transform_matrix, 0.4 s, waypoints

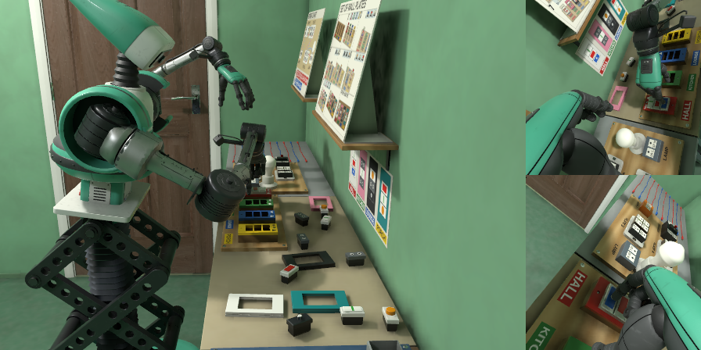R 371 173 70, 0 -3 -100, 0 100 -3, 40, tips 15 9 124, 15 84 126, 7 43 74, -10 40 66, -22 39 59. L 318 367 303, 2 1 -100, -71 70 -1, 96, tips 15 12 123, 21 -106 124, 4 -106 125, -13 -107 122, -28 -104 102. Base. Camera 369 -1270 546, 3 96 -29, 100 -3 0
right matrix: -1.000 -0.001 0.002 0.371 -0.001 0.999 -0.032 0.173 -0.002 -0.032 -0.999 0.070; gripper: 0.040; thumb: 0.015 0.009 0.124; index: 0.015 0.084 0.126; middle: 0.007 0.043 0.074; ring: -0.010 0.040 0.066; little: -0.022 0.039 0.059
left matrix: -0.703 -0.711 0.021 0.318 -0.711 0.703 0.007 0.367 -0.020 -0.010 -1.000 0.303; gripper: 0.096; thumb: 0.015 0.012 0.123; index: 0.021 -0.106 0.124; middle: 0.004 -0.106 0.125; ring: -0.013 -0.107 0.122; little: -0.028 -0.104 0.102
base: 0.000 0.000 0.000

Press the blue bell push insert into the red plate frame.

right matrix: -0.998 -0.047 0.044 0.382 -0.050 0.996 -0.075 0.163 -0.040 -0.077 -0.996 0.086; gripper: 0.042; thumb: 0.015 0.008 0.124; index: 0.016 0.086 0.125; little: -0.022 0.040 0.059
left matrix: -0.703 -0.711 0.020 0.320 -0.711 0.703 0.005 0.369 -0.017 -0.011 -1.000 0.302
